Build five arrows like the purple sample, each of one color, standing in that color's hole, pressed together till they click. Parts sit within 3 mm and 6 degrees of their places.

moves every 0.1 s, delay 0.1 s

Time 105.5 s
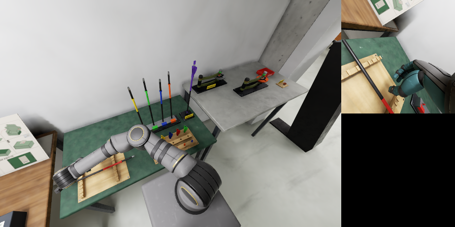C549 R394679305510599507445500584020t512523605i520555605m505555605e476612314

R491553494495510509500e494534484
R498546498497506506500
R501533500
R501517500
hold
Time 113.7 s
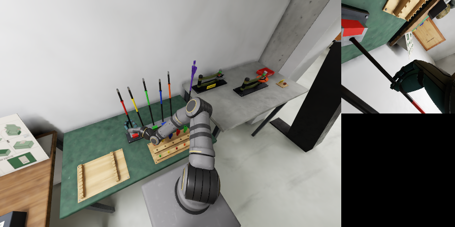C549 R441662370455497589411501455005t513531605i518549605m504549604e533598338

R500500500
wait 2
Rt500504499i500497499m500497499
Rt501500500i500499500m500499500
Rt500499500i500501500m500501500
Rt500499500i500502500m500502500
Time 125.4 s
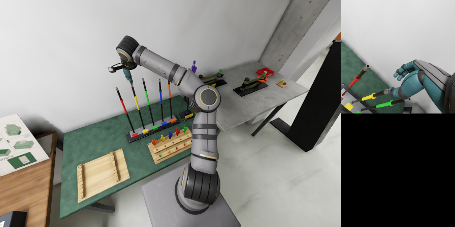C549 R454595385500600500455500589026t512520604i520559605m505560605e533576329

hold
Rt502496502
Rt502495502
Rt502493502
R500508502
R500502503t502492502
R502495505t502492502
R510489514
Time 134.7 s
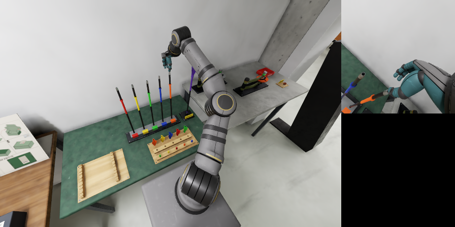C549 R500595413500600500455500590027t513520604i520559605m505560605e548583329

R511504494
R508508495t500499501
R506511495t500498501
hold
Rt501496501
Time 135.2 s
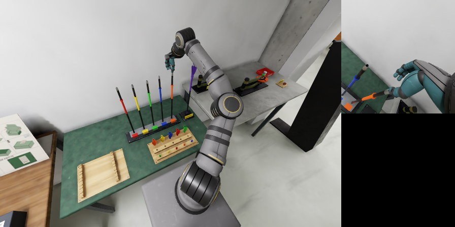C549 R504595410500600500455500590025t511522604i520559605m505560605e553583328

Rt502495501
R500510503t503495501
Rt504494502
hold
R500507503t505494502
R500501503
R504495495
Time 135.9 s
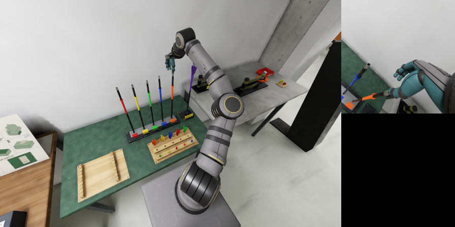C549 R504595410501600500455501589028t511518605i520559605m505560605e554583328

R511487480t504497501e520498488
R519484461t502499500e536498477
R526487447t499502499e546500468
R526499440t497504499e550505461
R520513438e549511459
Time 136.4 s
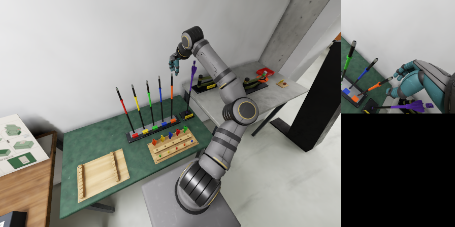C549 R510591397500600500455500590030t515516605i520559605m505560605e563582321

R507527443
R493541453
R480551464
R472558472e512516492
R468559477e507515499
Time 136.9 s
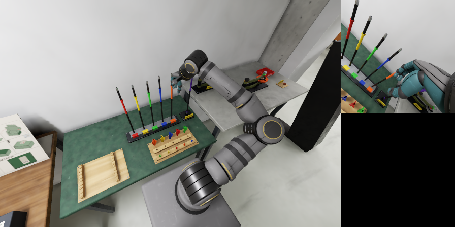C549 R512603378500600501456499590028t513519605i520559605m505560605e579587308

R468560479e503514503
R468560480e501511505
R469561480e498509508
R469561480e495508512
R469561480e492509516
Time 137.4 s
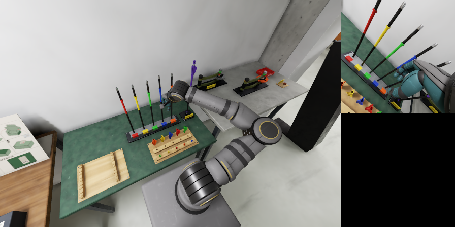C549 R498629368500600500456500590028t513519605i520559605m505560605e580592308

R470561480
R470561481
R471561481
R472561481e480520528
R473562481e477527529
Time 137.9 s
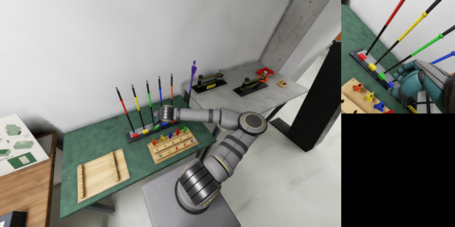C549 R486655360500600500455500590028t513519605i520559605m505560605e576596316

R475563483e476532528
R479565486e478535524
R486567490e480537519
R492560494
R496545497
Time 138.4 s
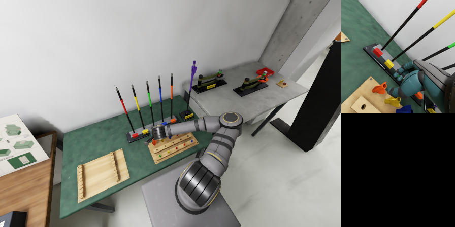C549 R477679354500600500455500590028t513519605i520559605m505560605e566608327

R499527499
hold
hold
hold
hold
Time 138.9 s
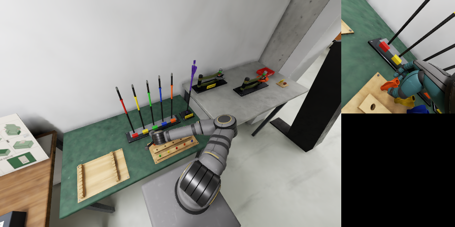C549 R477690353500600500455500589028t513519605i520559605m505560605e564614329

Rt500506500i500495500m500496501
hold
Ri500495500m500495500
Rt500505500i500495500m500494500
Rt500505500i500495500m500494500
Rt500505500i500495500m500495500
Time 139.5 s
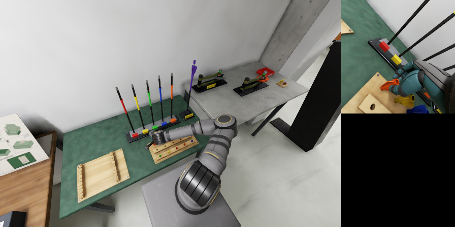C549 R477690353500600500455500589014t513526605i520553605m505553606e564614329

Rt500505500i500495500m500494500
Rt500501500i500494500m500494500
Rt500504499i499498499m500499499
Rt501510497i499497499m500498498
Rt501516495i499496498m500496497
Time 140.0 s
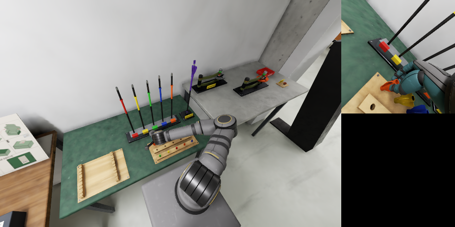C549 R477690353500600500455500589008t513527605i520548606m505548606e564614329

Rt501516495i499494498m500494497
R500496500t501515495i498492497m499492497
R500490501t501514495
R500479501m499492496
R500468501
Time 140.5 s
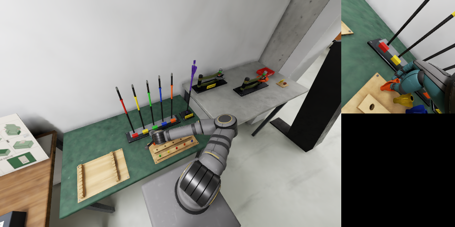C549 R477689353500600500455500589005t513530605i520548606m505549606e564614329

R501456501e509477494
R503446502e510474491
R509440506
R516438511500501500500
R523439516
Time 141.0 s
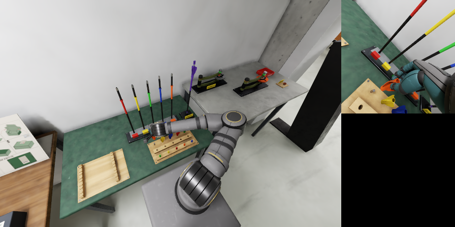C549 R478670355500600500456500590005t513530605i520548606m505549605e567605326

R526440518e522475472
R528441520500501500500e521481472
R528442520e518485474
R528442520e515488477
R527441519500501500500e511489481
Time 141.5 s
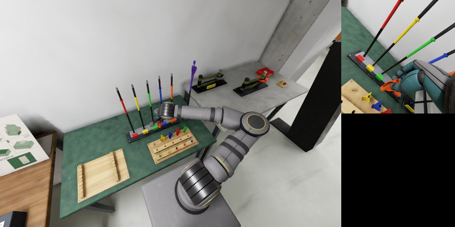C549 R489645362500600500457500590005t513530605i520548606m505549605e576595315

R527440518e507491485
R526440517e504490488
R526440517500501500500e502490491
R525439517e498488495
R524439516500502500500e496487497
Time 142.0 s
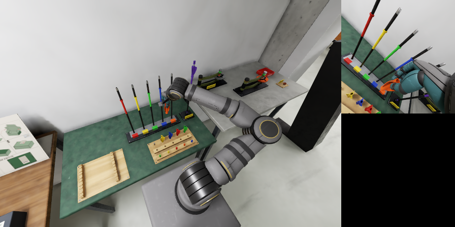C549 R500621369500600500458500591005t513530605i520548606m505549605e580591309

R524439515e493485500
R523439515e491483501
R523439515e489482503
R522439517500501500500e484479506
R520440520e479477509
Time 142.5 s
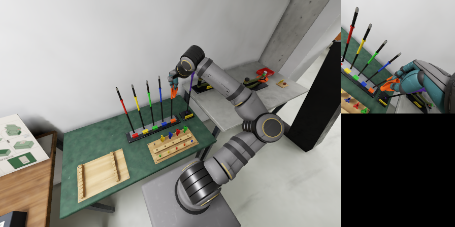C549 R509595376500600500459500591005t513530605i520548606m505549605e577585308

R513447529e472477515
R502458541500501499500e462478524
R490474552e454483531
R480490559500502500500e449490534
R477501554e452496531
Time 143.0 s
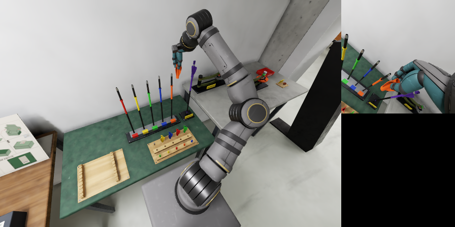C549 R512577390500600499460501592005t513531605i520548606m505549605e565576315

R481505543501502500500e461500523
R487505527t500513495m500493497
R494503514
hold
hold
